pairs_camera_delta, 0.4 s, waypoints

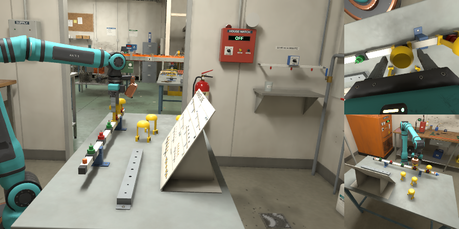R -277 -33 1392, -4 97 24, -1 -24 97, 80. Camera 446, 4 -97 -24

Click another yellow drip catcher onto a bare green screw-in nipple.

position x=+22 y=-41 z=-5 rotation rx=+0.2 ry=-4.7 rz=-1.1
